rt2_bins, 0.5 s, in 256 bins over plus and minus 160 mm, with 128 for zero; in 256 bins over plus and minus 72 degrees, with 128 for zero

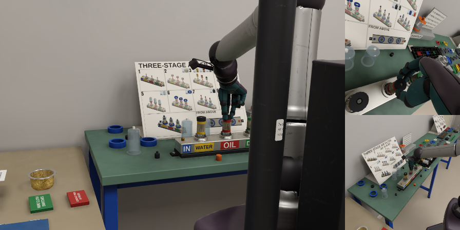R 521 -149 119, 0 1 -100, 61 -79 0, 19, tips 13 31 123, 24 64 125, 6 65 125, -10 43 56, -22 42 51. Base. Camera -508 520 409, 88 -41 -23, -41 -91 2

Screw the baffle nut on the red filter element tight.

0 128 128 128 128 128 100 245 127 121 133 128 131 130 128 131 131 128 128 128 128 128 128 128 128 128
